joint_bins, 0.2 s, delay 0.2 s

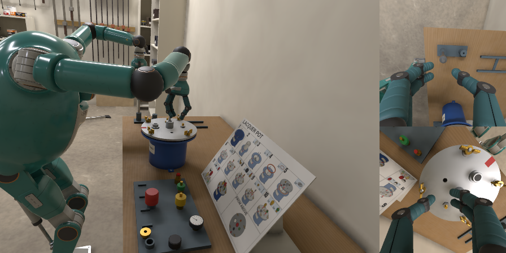R joints 97 50 -59 94 -91 101 112, 515 -116 239, 1 0 -100, -68 73 -1, 28, tips 0 -23 145, 12 21 146, -12 23 147. L joints 94 108 -74 115 -75 83 28, 395 423 248, 1 0 -100, 100 -1 1, 34, tips 0 26 145, 12 -25 147, -12 -25 146. Torso joints 434. Base. Camera 296 -1024 561, 27 89 -37, 96 -26 9

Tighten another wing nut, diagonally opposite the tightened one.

129 126 129 133 129 129 62 56 128 128 128 128 128 128 128 128 128 128 128 128 128 128 128 128 69 128 128 128 128 128 128 128 128 128 128 128 128 128
